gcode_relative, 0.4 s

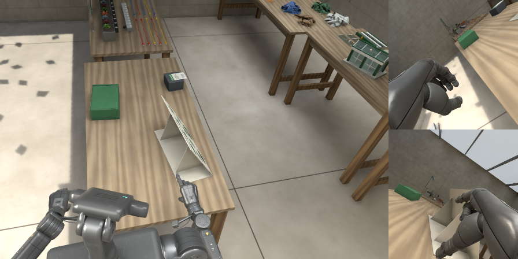R 439 -316 138, 81 13 -57, 58 1 82, 72, tips 15 -12 123, 16 106 124, 6 44 74, -10 40 66, -21 39 60. L 469 161 137, 47 -6 -88, -87 12 -47, 20, tips 15 -29 124, 21 -64 125, 4 -64 126, -12 -65 122, -27 -67 109. Base. Camera -354 -58 1324, 67 -25 -70, -27 -96 9

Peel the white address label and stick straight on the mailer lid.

T1 G91 G1 X0.0 Y0.9 Z0.3 A0.0 B0.0 C0.0 S71.6
T2 G91 G1 X0.0 Y0.9 Z-0.2 A0.0 B0.0 C0.0 S20.4
M100 (base) 0.0 -84.3 -0.2
